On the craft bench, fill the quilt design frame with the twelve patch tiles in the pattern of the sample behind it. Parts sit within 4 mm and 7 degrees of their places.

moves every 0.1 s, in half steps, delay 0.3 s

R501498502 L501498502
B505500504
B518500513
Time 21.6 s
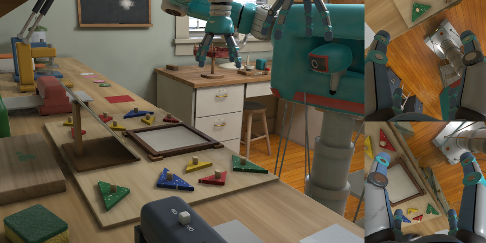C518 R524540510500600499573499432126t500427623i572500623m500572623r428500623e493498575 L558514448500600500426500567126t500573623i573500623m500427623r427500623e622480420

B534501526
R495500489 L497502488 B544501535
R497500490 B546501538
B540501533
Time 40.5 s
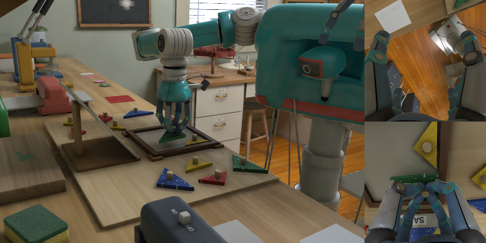C518 R493578466500600499467499406008t500489622i511500622m500510621r490500621e472532535 L577513406500600500418500558126t500573623i573500623m500427623r427500623e645480391

Rt500511494i483499490m501486492r514499492
Ri483499490m501486492r514498492
R501500497498504501500i483498490m501486492r514498492
R500504496497506504500i483498490m501486492r514498492
R502508495495506504500i483498490m501486492r514498492
R503508496497506504500i483498490m501486492r514498492
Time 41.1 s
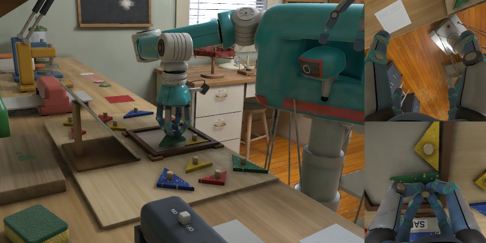C518 R493580466500600500467500406008t500489622i511500622m500510621r490500621e472533535 L577513406500600500418500558126t500573623i573500623m500427623r427500623e645480391

R502508499498504501500i483498490m501486492r514498492
R500508500i483498490m501486492r514498493
R501508502i483498490m501486492r513498493
R501508502i483498490m501486492r514498492
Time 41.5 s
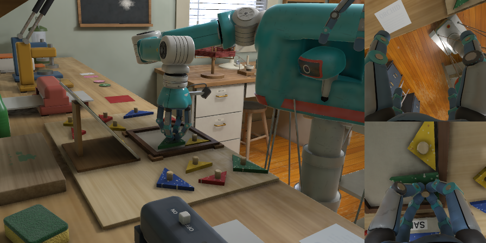C518 R493582465497600498462497407008t500489622i511500622m500510621r490500621e472534534 L577513406500600500418500558126t500573623i573500623m500427623r427500623e645480391

R501506502i484498490m501486492r514498492
R501506502i484498490m501486492r514498492
R501498502i483498490m501486492r514498492
Ri483498490m501486492r514498492
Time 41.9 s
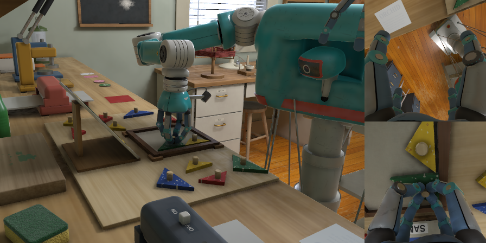C518 R493584465497600497462496408008t500489622i511500622m500510621r490500622e473536535 L577513406500600500418500558126t500573623i573500623m500427623r427500623e645480391

Ri483498490m501486492r514498492
Ri483498490m501486492r513498492
Ri483498490m501486492r513498492
Ri483498490m501486492r513498492
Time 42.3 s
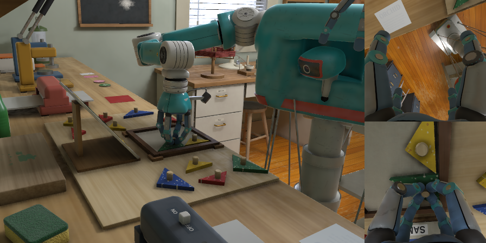C518 R493585465497600497462496408008t500490621i511500622m500510621r490500621e473536535 L577513406500600500418500558126t500573623i573500623m500427623r427500623e645480391

Rt500511493i483498490m501486492r513497492
Ri483498490m501486492r513497492
R503496501t500511494i484498491m501487493r513498493
Rt500505497i492499496m501493497r506499497
R501498502t500499500i500500501m500500501r500500501
Rt500498500i502500500m500501500r498500500
R501496502500502500500t500497500i503500500m500503500r497500500
Ri502500499
R500494500
R500484500t500499500i502500500m500502500r498500500
R501470502t500498501i502500501m500503501r497500501
